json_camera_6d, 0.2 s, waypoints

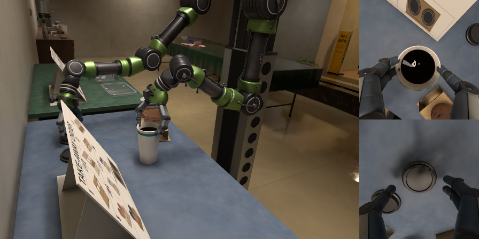R -451 35 1024, -6 92 40, 15 -38 91, 98, tips 0 -58 146, 12 57 147, -12 57 147. L -110 26 889, -24 97 7, -86 -25 44, 76, tips 0 46 145, 12 -47 147, -12 -48 147. Base. Camera 520, 6 -92 -39
{"right": {"position": [-0.451, 0.035, 1.024], "rotation": [-0.986, -0.118, 0.117, 0.154, -0.382, 0.911], "gripper": 0.098, "thumb": [0.000, -0.058, 0.146], "index": [0.012, 0.057, 0.147], "middle": [-0.012, 0.057, 0.147]}, "left": {"position": [-0.110, 0.026, 0.889], "rotation": [-0.440, -0.049, -0.897, -0.864, -0.248, 0.438], "gripper": 0.076, "thumb": [0.000, 0.046, 0.145], "index": [0.012, -0.047, 0.147], "middle": [-0.012, -0.048, 0.147]}, "base": [0.000, 0.000, 0.000]}

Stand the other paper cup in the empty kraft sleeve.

{"right": {"position": [-0.451, 0.034, 1.024], "rotation": [-0.986, -0.118, 0.117, 0.154, -0.382, 0.911], "gripper": 0.098, "thumb": [0.000, -0.058, 0.146], "index": [0.012, 0.057, 0.146], "middle": [-0.012, 0.057, 0.146]}, "left": {"position": [-0.108, -0.018, 0.870], "rotation": [-0.439, -0.052, -0.897, -0.864, -0.249, 0.437], "gripper": 0.061, "thumb": [0.000, 0.030, 0.143], "index": [0.012, -0.034, 0.146], "middle": [-0.012, -0.034, 0.146]}, "base": [0.000, 0.000, 0.000]}
